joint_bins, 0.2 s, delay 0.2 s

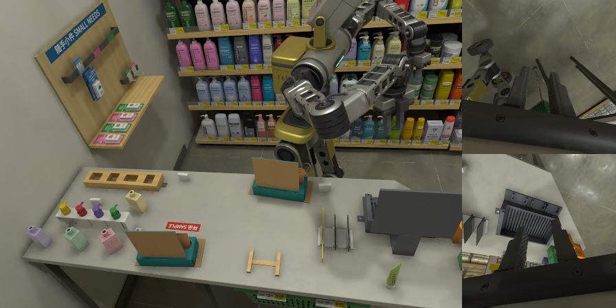R joints 119 50 -98 128 102 -93 -68, 351 -180 270, 17 -9 -98, 58 81 2, 33. L joints 70 85 -73 133 -97 77 107, 338 294 149, 18 -11 -98, 83 -51 21, 26. Torso joints 465. Base. Camera 451 -1102 1027, -47 56 -68, 84 52 -15

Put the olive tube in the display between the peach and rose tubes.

141 147 137 119 125 120 125 76 128 128 128 128 128 128 128 60 128 128 128 128
